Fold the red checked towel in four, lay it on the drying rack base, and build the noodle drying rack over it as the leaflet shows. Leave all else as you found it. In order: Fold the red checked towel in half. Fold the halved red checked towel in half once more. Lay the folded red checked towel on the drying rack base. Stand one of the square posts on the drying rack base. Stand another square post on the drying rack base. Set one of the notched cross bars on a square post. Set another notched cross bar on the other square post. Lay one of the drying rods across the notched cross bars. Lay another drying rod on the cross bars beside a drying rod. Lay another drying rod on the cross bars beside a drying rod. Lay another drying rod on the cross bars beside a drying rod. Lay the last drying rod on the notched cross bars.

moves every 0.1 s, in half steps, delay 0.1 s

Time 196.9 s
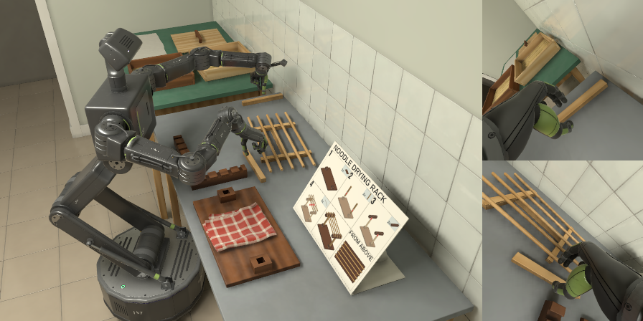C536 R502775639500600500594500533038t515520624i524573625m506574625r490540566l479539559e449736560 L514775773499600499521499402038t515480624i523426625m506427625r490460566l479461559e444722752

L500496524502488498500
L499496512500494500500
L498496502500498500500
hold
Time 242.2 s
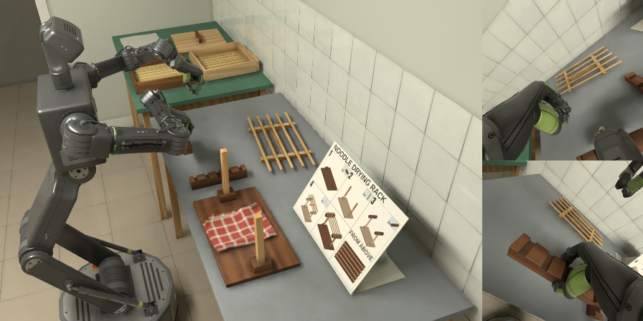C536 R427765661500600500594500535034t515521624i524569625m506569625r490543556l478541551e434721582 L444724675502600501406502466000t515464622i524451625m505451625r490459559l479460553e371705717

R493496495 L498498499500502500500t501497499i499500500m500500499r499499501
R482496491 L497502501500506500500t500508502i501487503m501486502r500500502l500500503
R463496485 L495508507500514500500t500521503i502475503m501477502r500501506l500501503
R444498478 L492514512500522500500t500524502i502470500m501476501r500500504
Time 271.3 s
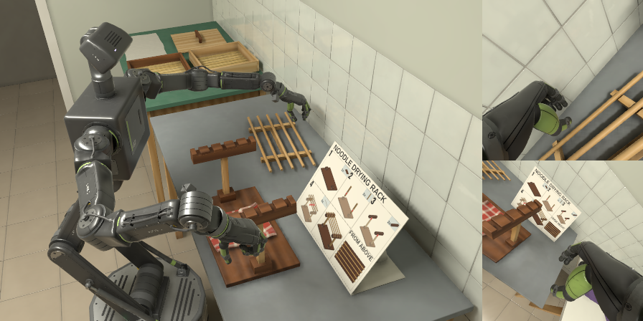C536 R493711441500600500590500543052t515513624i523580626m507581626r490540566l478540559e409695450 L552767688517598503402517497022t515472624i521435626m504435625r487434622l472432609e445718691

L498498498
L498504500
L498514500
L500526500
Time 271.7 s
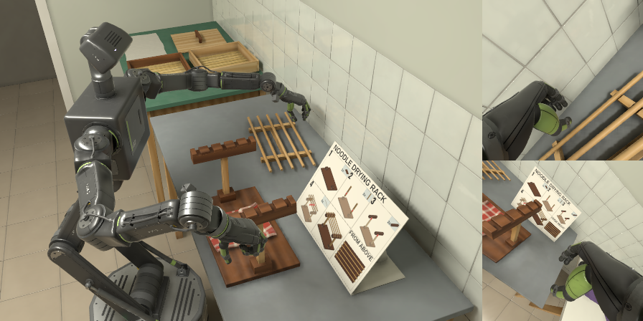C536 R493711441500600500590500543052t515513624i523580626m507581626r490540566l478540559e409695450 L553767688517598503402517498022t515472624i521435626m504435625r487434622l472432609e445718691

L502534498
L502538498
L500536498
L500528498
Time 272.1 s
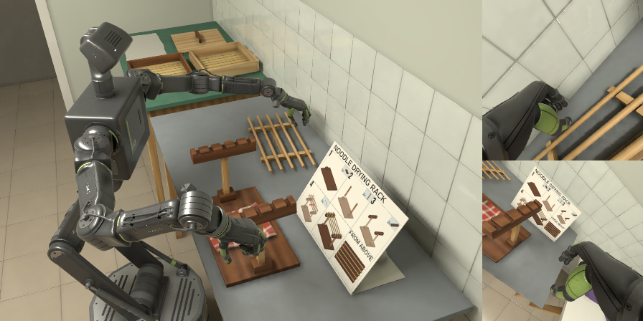C536 R493711441500600500590500543052t515513624i523580626m507581626r490540566l478540559e409695450 L553773688517598503402517498022t515472624i521435626m504435625r487434622l472432609e446721689

L500518500
hold
L498502498
hold
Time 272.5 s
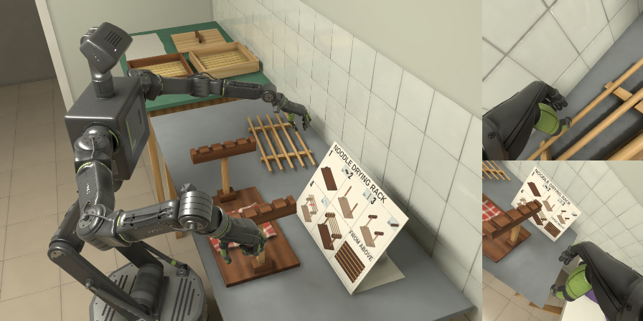C536 R493711441500600500590500543052t515513624i523580626m507581626r490540566l478540559e409695450 L554779688517598503402517498022t515472624i521435626m504435625r487434622l472432609e447723687

hold
R501498510500496500500t500505500i500495500m500495500
R502500520500490500500
R505502534500482500500t500505500i500495500m500495500
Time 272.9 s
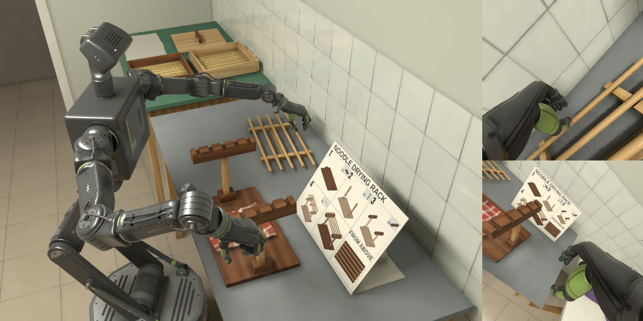C536 R493711441500600500590500544050t515514624i523579626m507579626r490540566l478540559e409695450 L553779687517598504402517498022t515472624i521435626m504435625r487434622l472432609e447723687

R510504547500476500500t500504500i500494500m500494500
R513506559500470500500t500504500i500494500m500494500
R516508569500466500500t500504500i500494500m500494500
R516510571500464500500t500504500i500494500m500494500
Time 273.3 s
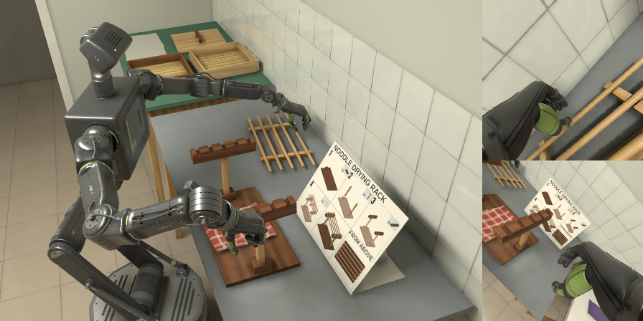C536 R495712451500600500581500559036t515520624i523571626m507571626r490540566l478540559e413696451 L553779687517598504402517498022t515472624i521435626m504435625r487434622l472432609e447723687

R516508573500462500500t500504500i500494500m500494500
R516508573500462500500t500504500i500494500m500494500
R516508571502464500500t500505500i500494500m500494500
R514508571502464500500t500505500i500494500m500494500
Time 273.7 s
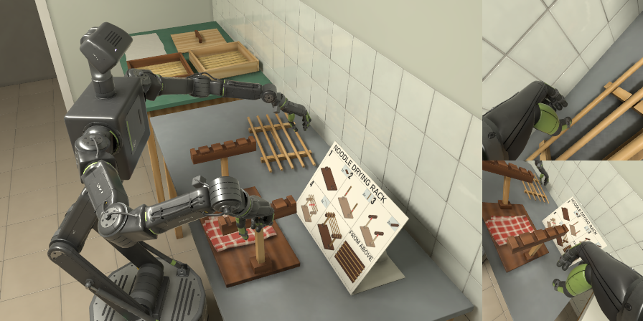C536 R499715466500600500562500579024t515525624i523564626m507564626r490540566l478540559e421698455 L554779687517598503402517498022t515472624i521435626m504435625r487434622l472432609e447723687

R516508571500462500500t500505500i500494500m500494500e545500528
R516508571500462500500t500505500i500494500m500494500e545496530
R516506571500464500500t500505500i500493500m500494500
R516508571500464500500t500505500i500494500m500494500
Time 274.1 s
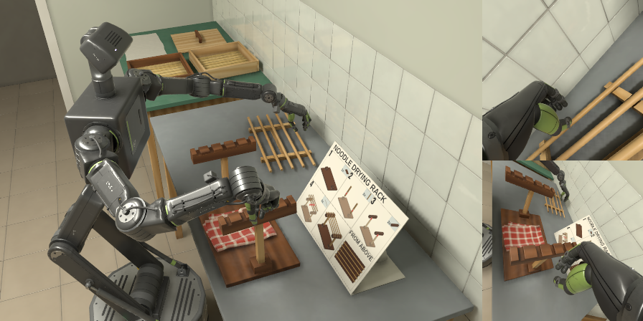C536 R503717481500600500537500593010t515531625i524556626m507556626r490540566l478540559e430699460 L554779688517598503402517498022t515472624i521435626m504435625r487434622l472432609e447723687

R516508569500464500500t500505500i500496499
R513506561502468500500t500505500
R511504551502472500500t499505500
R505504536500480500500t499506500
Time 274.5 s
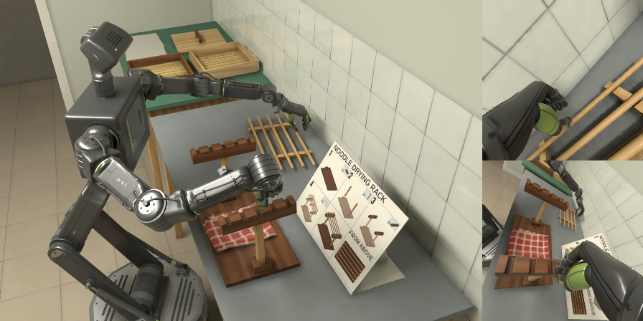C536 R507719496500600500512500599000t516537625i523550625m507550626r490540566l478540559e440699469 L554779688517598503402517498022t515472624i521435626m504435625r487434622l472432609e447723687

R502502522500488500500t500504499i500498500m499498499
R499500510t502515494i498493497m499493496r500501498l501500499
Rt502515494i498492497r500500497l501500497
Rt501510496i499495498m500496497r500500497
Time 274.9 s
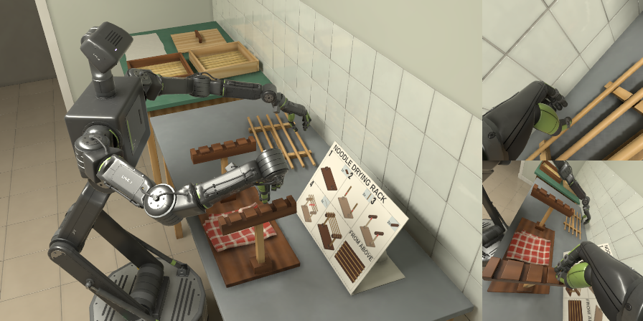C536 R509720502500600500501500600000t515541625i524550626m506550626r490540566l478540559e444699473 L554779688517598503402517498022t515472624i521435626m504435625r487434622l472432609e447723687

Rt500502499i499499499m500499499r500500497l501500497
Rr500500497l500500498
Rr500500497l500500498
R498500498r499501498l500501499
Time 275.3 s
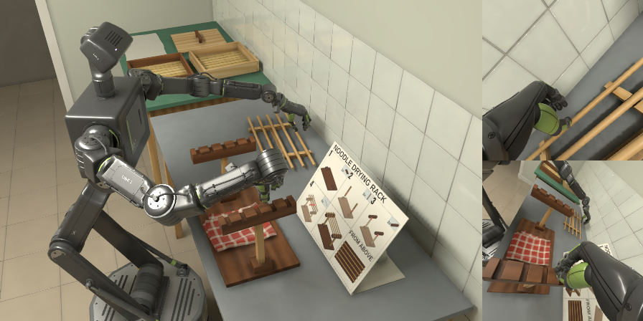C536 R509720502500600500501500600000t515541624i523550625m507550625r491540562l479540555e444699473 L554779688517598503402517498022t515472624i521435626m504435625r487434622l472432609e447723687

hold
hold
Rr500501500
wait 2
R498500498
R496504498
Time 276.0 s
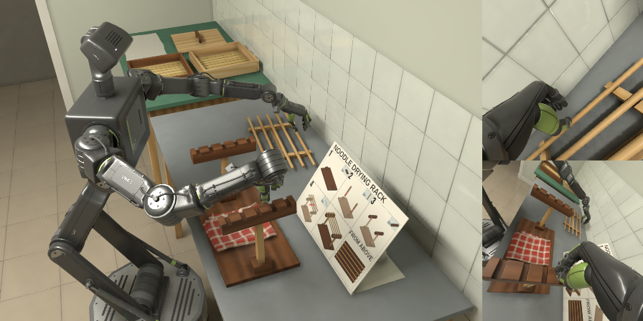C536 R509720502500600500501500600000t515541624i523550625m507550625r490541560l479541554e444699473 L554779688517598503402517498022t515472624i521435626m504435625r487434622l472432609e447723687

R496508498
R496508496
R496508496
R494508499
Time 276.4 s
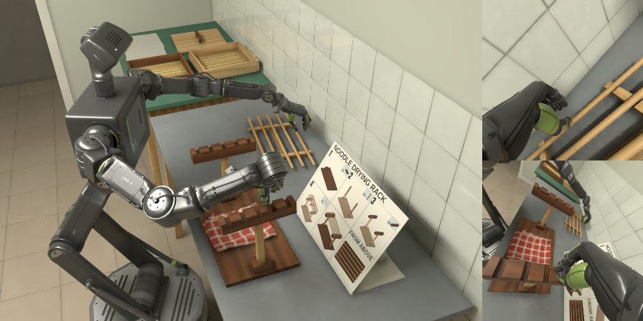C536 R509722501500600500501500600000t515541624i523550625m507550625r490541560l479541554e443700472 L554779688517598503402517498022t515472624i521435626m504435625r487434622l472432609e447723687

R496508498
R498506498
R498506498
R498506500
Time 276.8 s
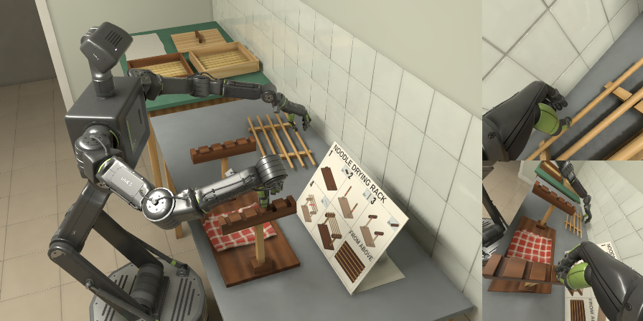C536 R508724501500600500501500600000t515541624i523550625m507550625r490541560l479541554e443701472 L554779688517598503402517498022t515472624i521435626m504435625r487434622l472432609e447723687

R500506500
R500506500
R500504498
Ri500498500m499499500
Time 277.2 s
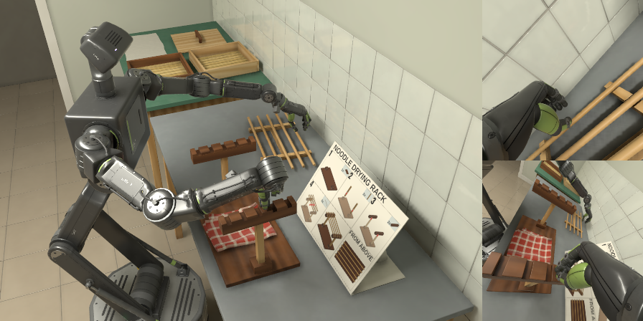C536 R509725501500600500501500600000t515541624i523550625m507549625r490541560l479541554e443702472 L554779688517598503402517498022t515472624i521435626m504435625r487434622l472432609e447723687

R498502498t502517493i498491497m499493496r500500501l500499501
Rt504530485i496485493m498486492r500500499l500499500
Rt505536479i494481490m498483489r500501498l500500498
Rr500501497
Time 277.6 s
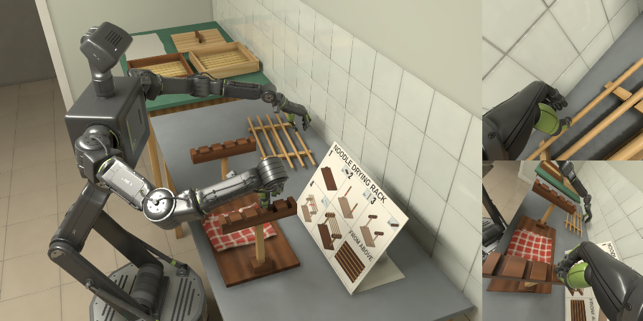C536 R509725501500600500501500600000t515545623i523549625m506548624r490541560l478540554e443702472 L554779688517598503402517498022t515472624i521435626m504435625r487434622l472432609e447723687

R498502498
R500502498i494483491r500501498l500501498
R504502500t505531481
R506502499l500501499
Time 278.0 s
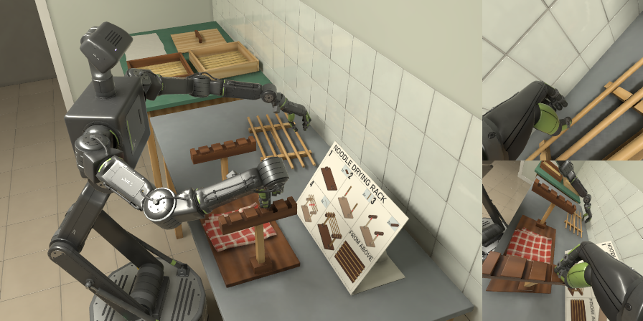C536 R509725501500600501502499600000t515547622i524549625m506548624r490543557l478541552e443702472 L554779688517598503402517498022t515472624i521435626m504435625r487434622l472432609e447723687

R504502500t504529483i495484492m498486491r499501498l500501499
Rt502521488i496489494m498490494l500501498
Rt501513493i498492497m498494497r500501498
Rt500505497i500496499m497499500r500501498l500501498
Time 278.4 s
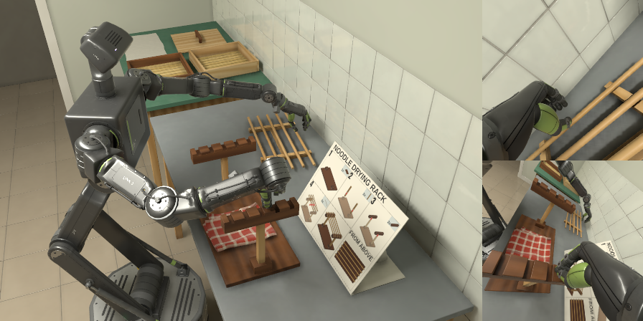C536 R511726502500600501501499600000t516546622i523550625m507548624r490543555l478542550e444701473 L554779688517598503402517498022t515472624i521435626m504435625r487434622l472432609e447723687

Rt499497500i501500501m498503502r500501498
Rr500499501l501499502
R496498498t500498500m500502501r500499504l501498504
R496492498r500498505l501498504
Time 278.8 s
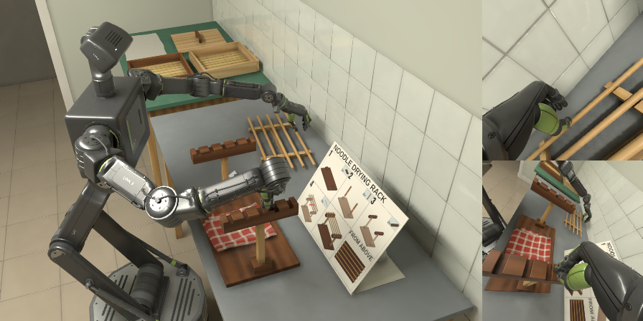C536 R511726502500600501501499600000t515542622i524550626m505549625r490543555l478542550e444701473 L554779688517598503402517498022t515472624i521435626m504435625r487434622l472432609e447723687

R496482496l501499503
R495472492500502498500r500499502l501499502
R492468483500508498500t500498500i501504501m500502500r500500502
R487468467500518500500t500487502i503514503m500513502r500500502l500500502
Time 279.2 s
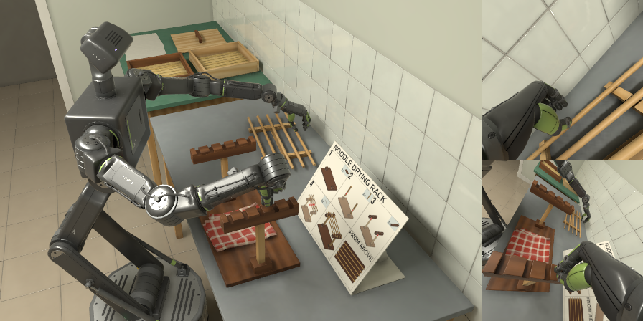C536 R510722500500600500503500600000t514542622i524549625m504550626r490542559l479540554e444700473 L554779688517598503402517498022t515472624i521435626m504435625r487434622l472432609e447723687

R484474451500526500500t500475502i502524503m501520501r500500504l500500503
R478482438500532500500t500475501i501524501m501521500l500499503e460494461
R476488430500536500500i499520499m501518499l500500502e456494458
R475490426500538500500i498509497r500500502l500500502
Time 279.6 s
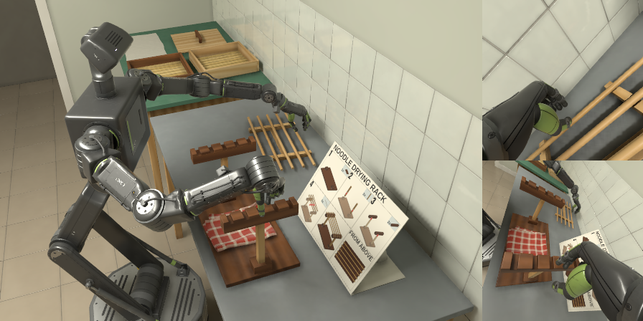C536 R507717489500600500523500597040t514517624i526571629m505572626r490541563l478539557e438698467 L554779688517598503402517498022t515472624i521435626m504435625r487434622l472432609e447723687

R475490426500538500500t501498500i499506498
R476490428500538500500r500499501
R478490430498538500500t500501500r500499501l501500501 L498498500
R478490428498538500500t500501500i499500499m501499499
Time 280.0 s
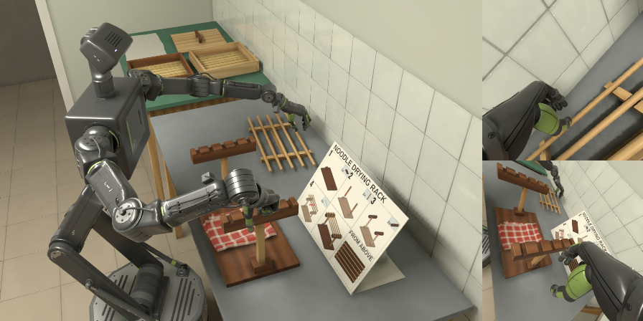C536 R503715475500600500547500588052t515513624i524579626m505580626r490541565l478540559e427698459 L553779688517598503402517498022t515472624i521435626m504435625r487434622l472432609e447723687

R476490428500538498500
R476490428500538498500l500499500
R476490430500536500500
R478488430500536500500
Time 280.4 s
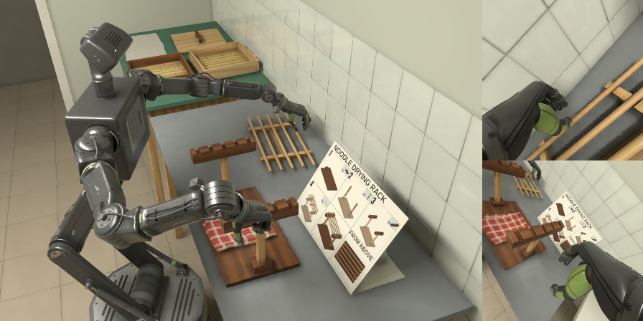C536 R498714459500600500570500571051t515514624i523579625m506579625r490540566l479539559e418698453 L553779688517598503402517498022t515472624i521435626m504435625r487434622l472432609e447723687

R478490434498536500500e471488487
R481490441498532500500e473490490
R484492455500524500500e481492494
R487496469500516500500
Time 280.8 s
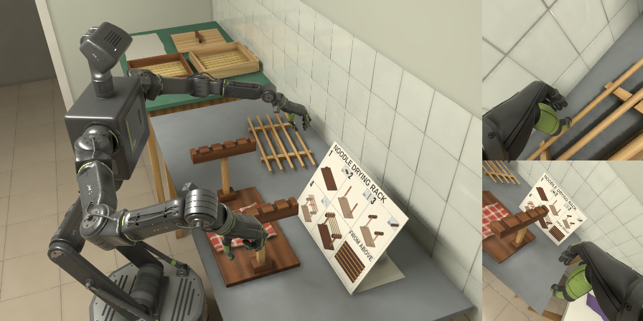C536 R493712443500600500587500549051t515514624i523579625m506579625r490540566l479539559e411696450 L554779688517598504402517498022t515472624i521435626m504435625r487434622l472432609e447723687

R492496483498510500500
hold
R498496502
hold
hold
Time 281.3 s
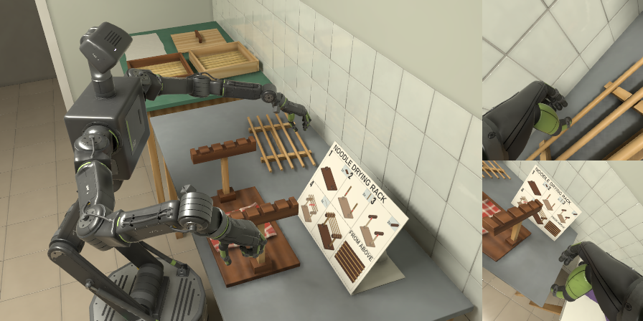C536 R492711440500600499590501543051t515514624i523579625m506579625r490540566l479539559e409695450 L554779688517598504402517498022t515472624i521435626m504435625r487434622l472432609e447723687

hold
hold
R498496504
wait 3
L498502500
L498506500
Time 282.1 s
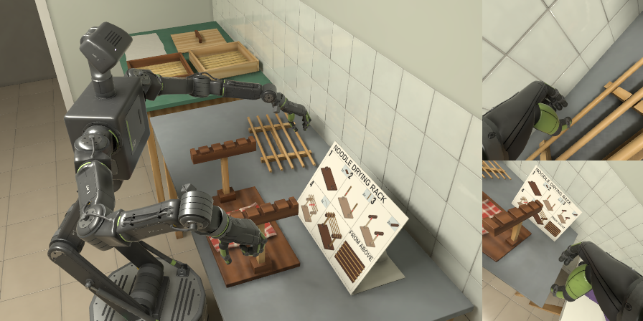C536 R492711440500600499590501543051t515514624i523579625m506579625r490540566l479539559e409695450 L553779688517598504402517498022t515472624i521435626m504435625r487434622l472432609e447723687

L496514500
L496522500
L496528500
L498528500
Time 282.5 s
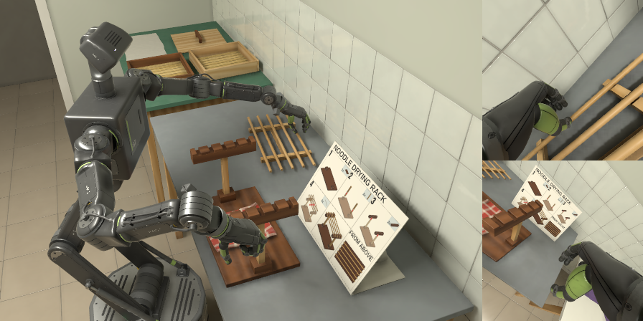C536 R492711440500600499590501543051t515514624i523579625m506579625r490540566l479539559e409695450 L553782688517598503401517498022t515472624i521435626m504435625r487434622l472432609e447724686

L498526500
L498522500
L496514502
L498508500
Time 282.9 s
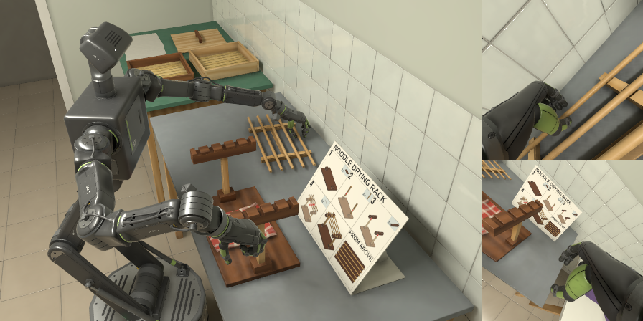C536 R493711440500600499590501543051t515514624i523579625m506579625r490540566l479539559e409695450 L553789688517598504402517498022t515472624i521435626m504435625r487434622l472432609e448727683

hold
hold
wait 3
L496498502
hold
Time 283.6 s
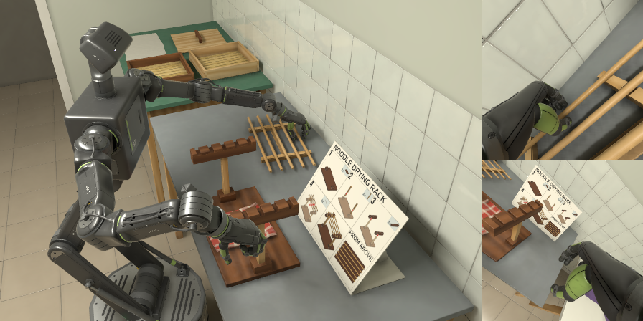C536 R492711440500600499590501543051t515514624i523579625m506579625r490540566l479539559e409695450 L553790688517598504402517498022t515472624i521435626m504435625r487434622l472432609e448727683

hold
hold
L498500500
L498504500
L498508500
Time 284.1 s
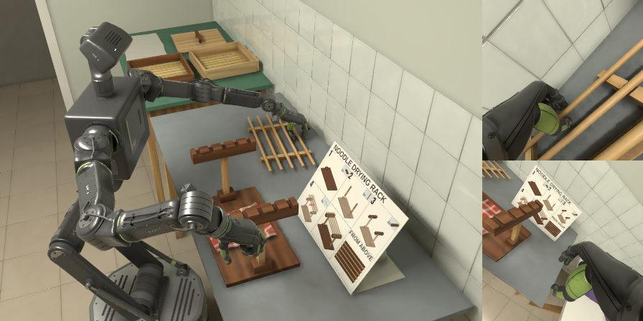C536 R492711440500600499590501543051t515514624i523579625m506579625r490540566l479539559e409695450 L553790688517598504402517498022t515472624i521435626m504435625r487434622l472432609e448727683

L496510500
L498498500
L498498500
hold
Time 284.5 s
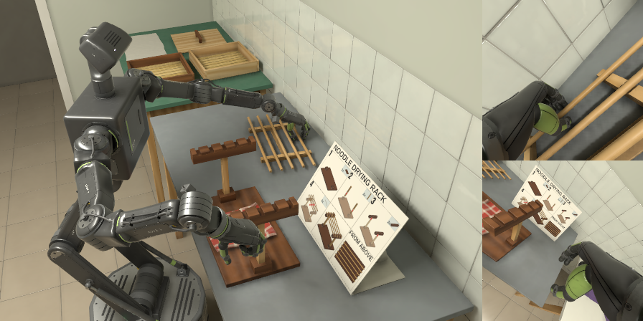C536 R492711440500600499590501543051t515514624i523579625m506579625r490540566l479539559e409695450 L553791688517598504402517498022t515472624i521435626m504435625r487434622l472432609e448728682

hold
hold
hold
L496496500
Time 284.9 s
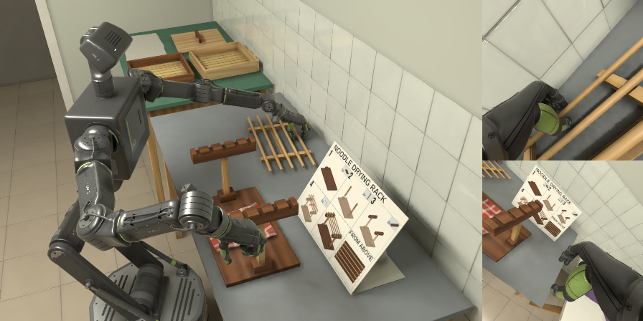C536 R492711440500600499590501543051t515514624i523579625m506579625r490540566l479539559e409695450 L553791688517598503402517498022t515472624i521435626m504435625r487434622l472432609e448728682

L496494500t500496501i500507500m500505500r500506500l500505500
hold
Lt500495500i500508499m500505500r500506500l500505500
Lt500494500i500508500m500505500r500506500l500505500
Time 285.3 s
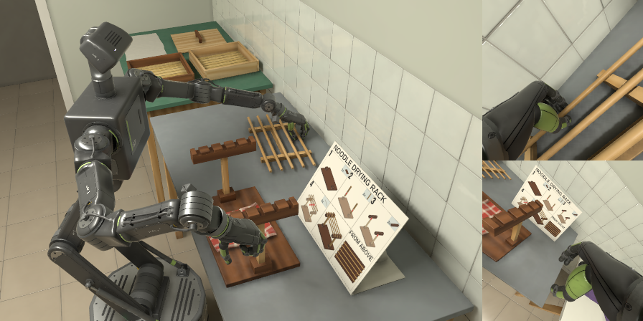C536 R492711440500600499590501543051t515514624i523579625m506579625r490540566l479539559e409695450 L553790688517598504402517498013t515469625i521441626m504439625r487440622l472437609e448728683

Lt500494500i500506500m500505500r500506500l500505500
Lt500499499i500504499m500506499r500506499l500506500
Lt500500499i500502499m500506500r500505499l500506500
Lt500496499i500504499m500501500r500505500l500507500
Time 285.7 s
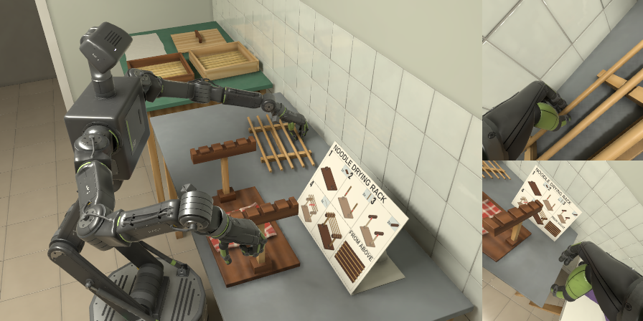C536 R492711440500600499590501543051t515514624i523579625m506579625r490540566l479539559e409695450 L553790688517598504402517498006t515467625i521445626m504446625r487447622l472444609e448728683

Lt500490498i500506498r500504500
Lt501487497i500507498m500500499l501503500
Lr501503499
L498492500i499507497
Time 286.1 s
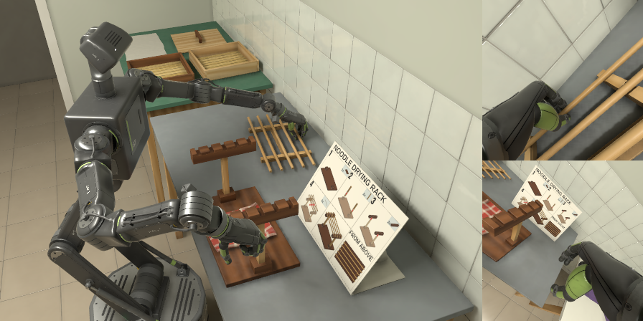C536 R492711440500600499590501543051t515514624i523579625m506579625r490540566l479539559e409695450 L553790688517598504402517498004t516465625i521446626m504447625r487450622l472450610e448728683

L498488500i499508497
L498480502
L496476502
L496472500
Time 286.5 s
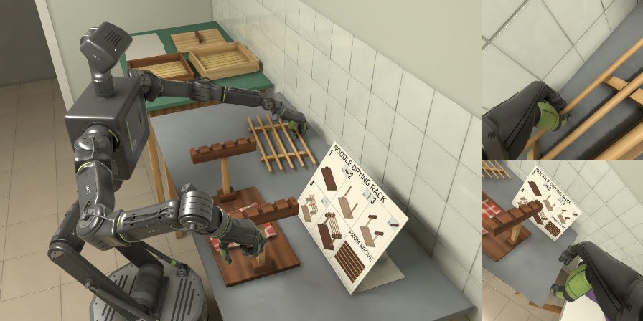C536 R492711440500600499590501543051t515514624i523579625m506579625r490540566l479539559e409695450 L553789688517598504402517498003t516464625i521446626m504447625r487450622l473450610e448727683

L498474500
L498478500
L498484500
hold
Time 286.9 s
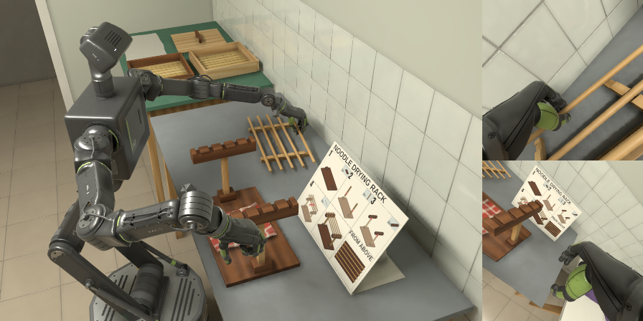C536 R492711440500600499590501543051t515514624i523579625m506579625r490540566l479539559e409695450 L553783688517598504402517498002t516464625i521446626m504447625r487451622l473450610e447725686

L498496500
hold
Lt500491497r500503498
hold
L493490495
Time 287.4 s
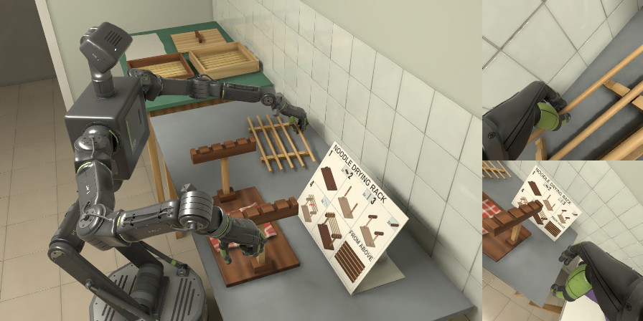C536 R492711440500600499590501543051t515514624i523579625m506579625r490540566l479539559e409695450 L553783688517598504402517498002t516464625i521446626m504447625r487451621l473450610e447725686

L489478487500500502500
L484458475498498504500
L479442464
L472428454496498504500
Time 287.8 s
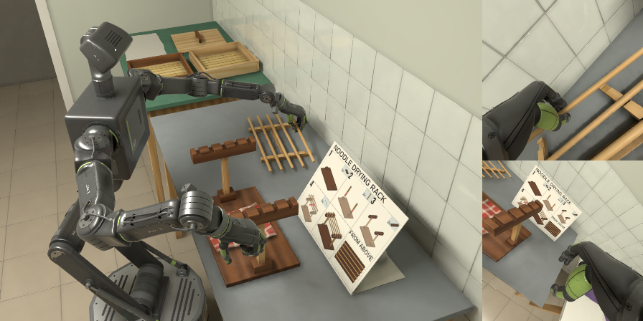C536 R493711440500600499590501543051t515514624i523579625m506579625r490540566l479539559e409695450 L551777683515599503401516497002t516463624i521446626m504447625r487452621l473450610e445723688

L467420447497498506500
L467412443497498506500
L465412443497498506500
L465412443497498506500e507468507
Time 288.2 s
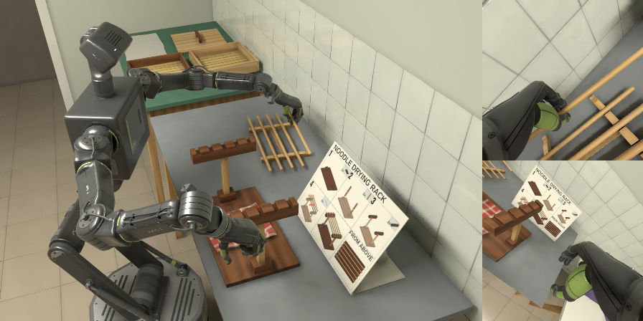C536 R492711440500600499590501543051t515514624i523579625m506579625r490540566l479539559e409695450 L544760672512599501401512495001t516463624i521446626m504447625r487452621l473450610e442719693

L467414443497498506500
L467414443497498508500
L465412443497500508500
L465412443497500506500
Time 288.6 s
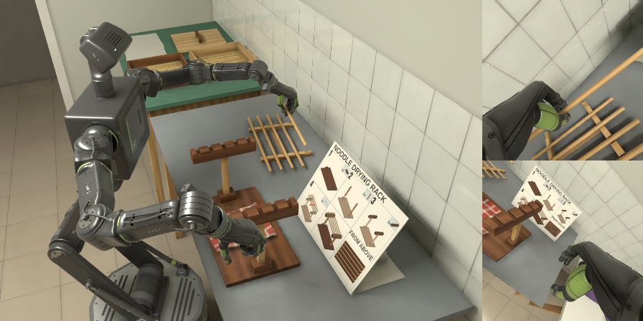C536 R492711440500600499590501543051t515514624i523579625m506579625r490540566l479539559e409695450 L537742659507600499401507493001t516463624i521446626m504447625r487452621l473450610e443712694

L467416443497498506500t499492498r501501500l501501499
L465420441497498506500
L463426439497498506500
L460442433497498506500
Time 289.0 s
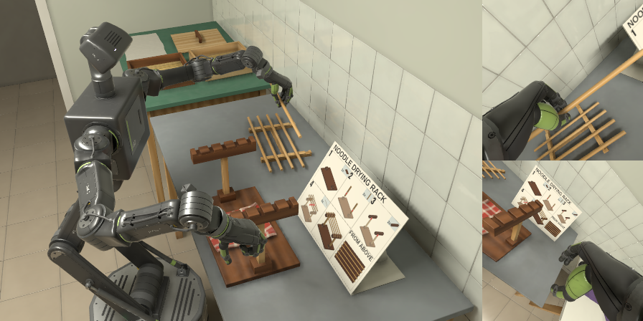C536 R492711440500600499590501543051t515514624i523579625m506579625r490540566l479539559e409695450 L530724646503600497400503491002t515464625i521447626m504447625r488452621l473450609e449707691

L457458425497498506500
L453476418497498506500e531484467
L448488414499498508500
L446496410499498508500
